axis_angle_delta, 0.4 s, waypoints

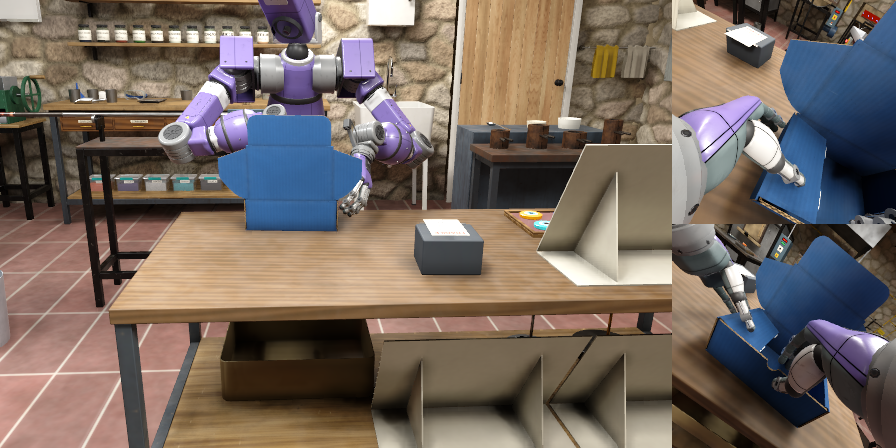R 452 -54 82, 28 1 -96, 96 6 28, 23, tips 15 27 124, 21 67 125, 4 64 125, -13 63 121. L 543 57 71, 17 -75 -64, -87 -41 26, 82, tips 17 0 126, 21 -95 126, 4 -97 126, -12 -99 121. Base. Camera 1902 -138 416, -95 14 -29, 14 99 1

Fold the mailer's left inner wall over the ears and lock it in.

right position: 0.8 2.2 0.5; rotation: 0.02 -0.96 -0.27 18.5; gripper: 3.3; thumb: 0.0 -0.4 0.0; index: 0.0 0.4 0.0; middle: 0.0 0.7 0.0; ring: 0.0 0.9 0.0
left position: 0.0 0.0 -0.1; rotation: -0.22 0.90 -0.37 0.4; gripper: 9.3; thumb: -0.3 0.8 -0.3; index: 0.0 -0.3 -0.1; middle: 0.0 -0.2 0.0; ring: 0.0 0.0 0.0
base: 0.0 0.0 0.0
